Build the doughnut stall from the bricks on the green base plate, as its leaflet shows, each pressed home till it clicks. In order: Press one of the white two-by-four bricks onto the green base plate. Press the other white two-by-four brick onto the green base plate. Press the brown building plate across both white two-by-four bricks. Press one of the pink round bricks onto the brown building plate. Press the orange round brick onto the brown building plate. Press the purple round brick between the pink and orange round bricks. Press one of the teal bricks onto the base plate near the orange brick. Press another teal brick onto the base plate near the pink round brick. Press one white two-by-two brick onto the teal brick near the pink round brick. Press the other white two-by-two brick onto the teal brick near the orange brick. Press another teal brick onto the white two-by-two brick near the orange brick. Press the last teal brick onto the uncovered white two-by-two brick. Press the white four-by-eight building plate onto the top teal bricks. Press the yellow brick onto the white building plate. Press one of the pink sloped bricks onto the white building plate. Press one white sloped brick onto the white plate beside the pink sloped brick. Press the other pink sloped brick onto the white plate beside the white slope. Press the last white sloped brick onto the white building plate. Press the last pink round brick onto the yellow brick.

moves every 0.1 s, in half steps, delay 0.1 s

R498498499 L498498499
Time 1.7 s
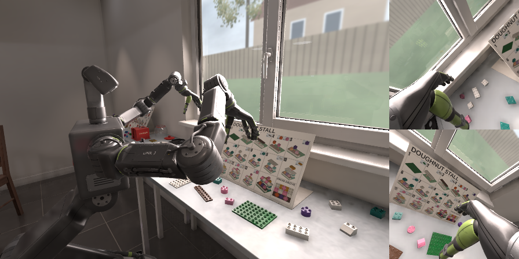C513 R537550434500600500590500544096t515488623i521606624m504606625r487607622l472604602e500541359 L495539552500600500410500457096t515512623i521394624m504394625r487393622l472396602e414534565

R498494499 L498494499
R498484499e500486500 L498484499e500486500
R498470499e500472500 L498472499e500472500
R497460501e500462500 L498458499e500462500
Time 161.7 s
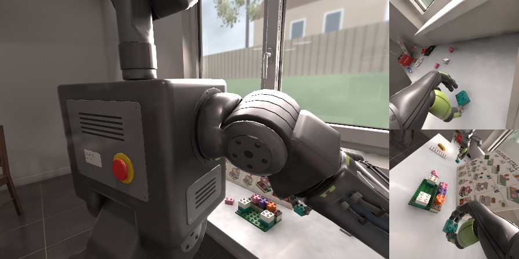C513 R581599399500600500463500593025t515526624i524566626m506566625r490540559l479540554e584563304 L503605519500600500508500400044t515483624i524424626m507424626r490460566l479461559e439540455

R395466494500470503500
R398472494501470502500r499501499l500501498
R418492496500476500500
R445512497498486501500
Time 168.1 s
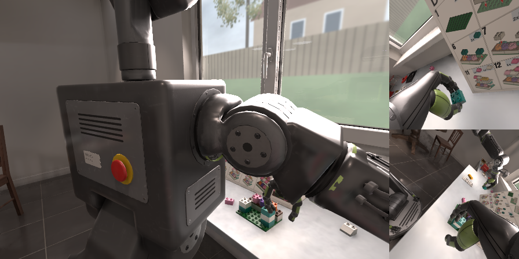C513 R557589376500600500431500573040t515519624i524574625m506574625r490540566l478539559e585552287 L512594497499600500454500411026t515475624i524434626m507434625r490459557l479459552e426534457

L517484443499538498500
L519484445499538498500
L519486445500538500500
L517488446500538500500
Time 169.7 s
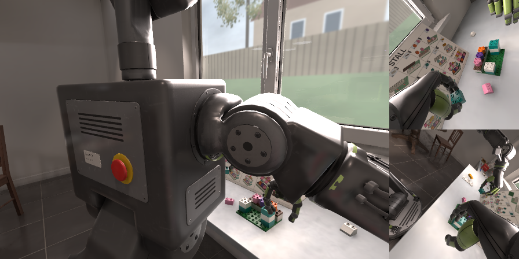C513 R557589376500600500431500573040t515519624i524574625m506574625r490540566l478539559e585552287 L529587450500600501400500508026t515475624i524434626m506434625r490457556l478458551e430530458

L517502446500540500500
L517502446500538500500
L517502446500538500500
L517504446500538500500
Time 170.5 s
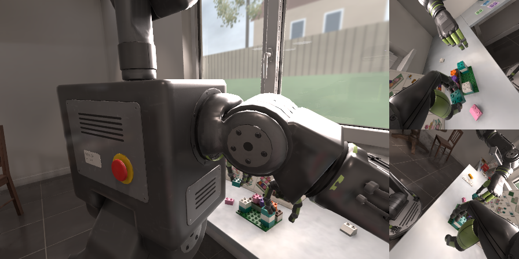C513 R557589376500600500431500573040t515519624i524574625m506574625r490540566l478539559e585552287 L538590425500600500424500565026t515475624i524434626m506434625r490457556l478458551e450536454

L513524457500532500500
L508526467500522500500
L503520482500512500500
L499512493
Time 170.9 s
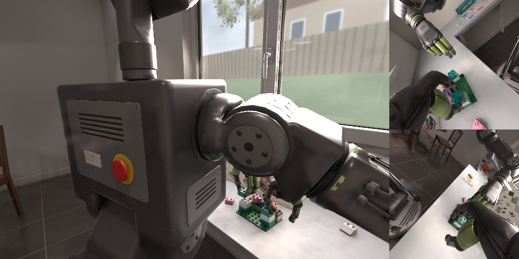C513 R557589376500600500431500573040t515519624i524574625m506574625r490540566l478539559e585552287 L541596416500600500440500580026t515475624i524434626m506434625r490457556l478458551e457540451

hold
L497500500
hold
hold
hold
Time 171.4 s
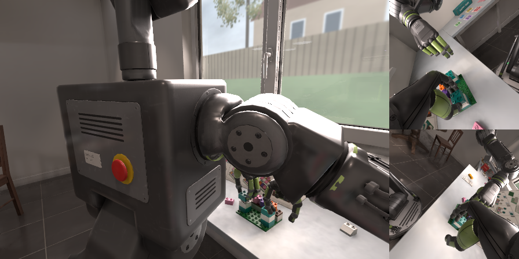C513 R557589376500600500431500573040t515519624i524574625m506574625r490540566l478539559e585552287 L541597416500600500440500580026t515475624i524434626m506434625r490457556l478458551e457540451

L501502504
L502508506500498500500
L503510503
L500508500
L500504497
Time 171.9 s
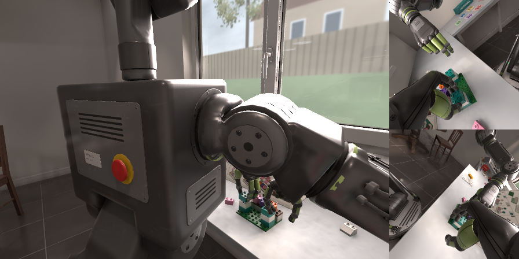C513 R557589376500600500431500573040t515519624i524574625m506574625r490540566l478539559e585552287 L542599417499600500439500579026t515475624i524434626m506434625r490457556l478458551e457541450

L500500494
L502500499
L500500506
L494500508
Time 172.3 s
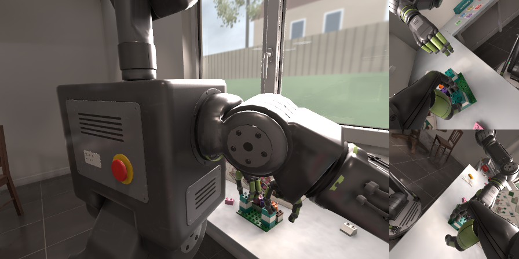C513 R557589376500600500431500573040t515519624i524574625m506574625r490540566l478539559e585552287 L543599416499600500439500580026t515475624i524434626m506434625r490457556l478458551e458541450

L488500505
R497498500 L489500496
L492502491m499515494
L498508494
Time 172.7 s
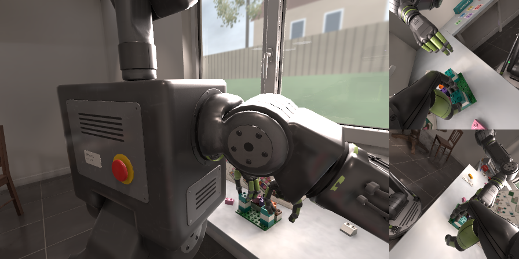C513 R557589376500600500431500573040t515519624i524574625m506574625r490540566l478539559e585552287 L542599417500600500439500579026t515475624i524434626m506434625r490457556l478458551e457541450

L499516498
L497520503500500503500
L494522502
L494522502
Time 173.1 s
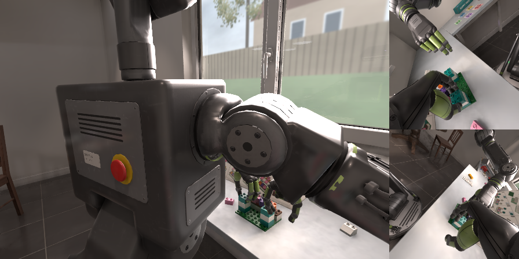C513 R557589375500600500431500573040t515519624i524574625m506574625r490540566l478539559e585552287 L542600417499600500439499579026t515475624i524435626m506434625r490457556l478458551e457542450

L494524502
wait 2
L496512501500500500500t501483496i499508498m500508498
L497502500502500499500t500500501i500501500m500501500
L498500501t500502500i500498500m500498500
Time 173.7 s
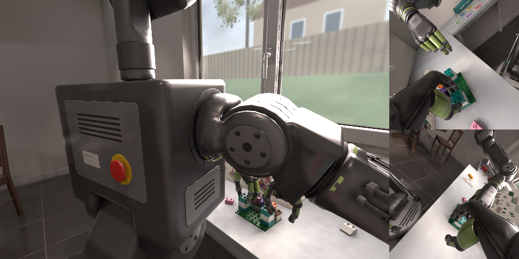C513 R557589375500600500431500573040t515519624i524574625m506574625r490540566l478539559e585552287 L542600417500600500439500579026t515475624i524435625m506434625r490457556l478458551e457542450

L498496501t500503500i500496500m500496500
L497480500499500498500t500506499i500491500m500492500r500501502l500501501e500486506
L497462500i500492500m500492500r500503503l501503503
L497450500t500502500i500495500m500495500r500502506l501502505
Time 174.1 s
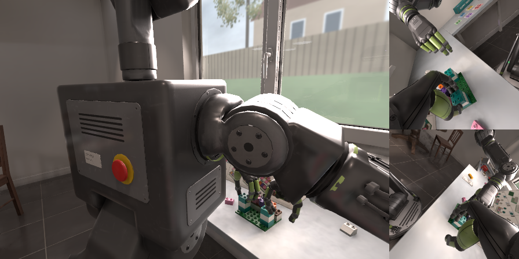C513 R557589376500600500431500573040t515519624i524574625m506574625r490540566l478539559e585552287 L542599417500600500439500579034t515479624i524430626m506430625r490457556l478458551e457541451

L497446500r500501504
L497456500r500500503l500500502
L497472500t500499500r500500502l500500503
L499488498i500501500r500500502
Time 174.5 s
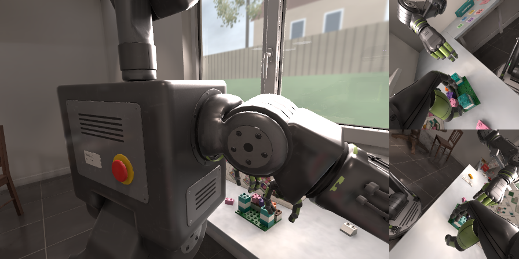C513 R557589376500600500431500573040t515519624i524574625m506574625r490540566l478539559e585552287 L542589417500600500439500579042t515482624i524425626m506425625r490459561l479461555e456536452

Lr500500502l500500503
Lr500500502
L497498500r500500502
Lr500500502l501500501
hold
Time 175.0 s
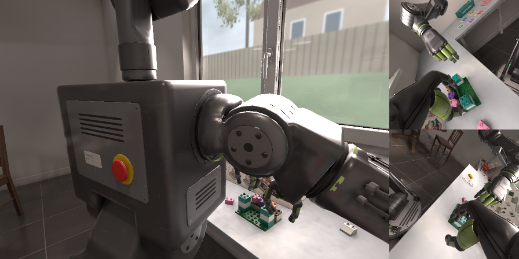C513 R557589376500600500431500573040t515519624i524574625m506574625r490540566l478539559e585552287 L542588417500600500439500579041t515481624i524426626m506425625r490459566l479461559e456536452

hold
L496498501
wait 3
Li499498500m500501500
Lt500507501i498490501m500509496
Lt500518501i496479501m499524479
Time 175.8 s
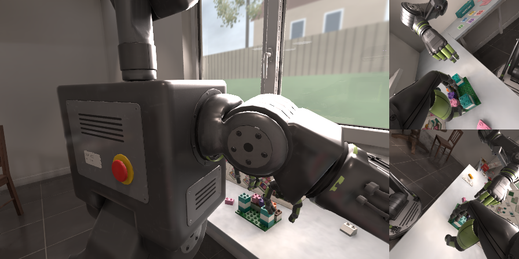C513 R557589376500600500431500573040t515519624i524574625m506574625r490540566l478539559e585552287 L542588417500600500439500579041t515481624i524425626m506426625r490459566l479461559e456536453

Lt500526500i495474499m500530459
Lt500524498i494478497m501521459
Li495488497m501508475
Lm501502490
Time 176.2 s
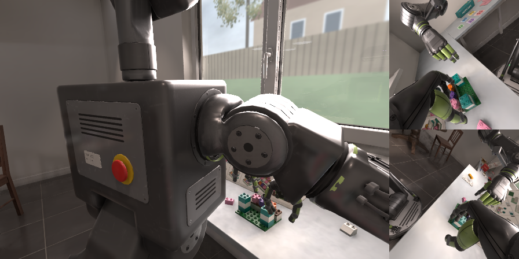C513 R557589376500600500431500573040t515519624i524574625m506574625r490540566l478539559e585552287 L542588417500600500439500579064t515506625i518399625m506456588r490459566l479461559e456536453

Lm500500495
Lm500499495
Rt500499501i499502501m500499500
Rt500493502i498509502m499491496
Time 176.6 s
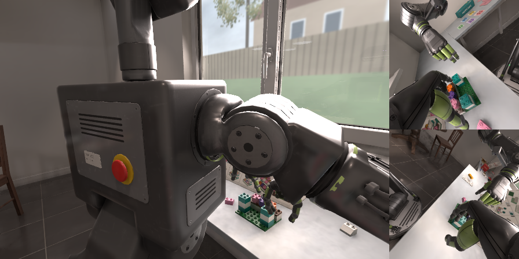C513 R557589376500600500431500573040t515519624i524574625m506574625r490540566l478539559e585552287 L542588417500600500439500579071t515511623i515394624m506456575r490459566l479461559e456536453

Rt500482501i495520501m499476479
Rt500474499i493524499m500471459
Rt500476497i494522496m500479459
Ri498513497m501493471
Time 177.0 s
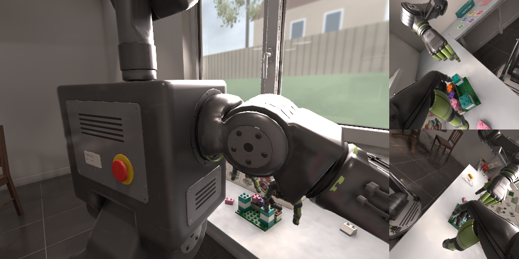C513 R557589376500600500431500573059t515498625i518597626m505546595r490540566l478539559e585552287 L542588417500600500439500579072t515512623i515394624m506456574r490459566l479461559e456536453

Ri498505498
Rm500500495
Rm500500498
hold
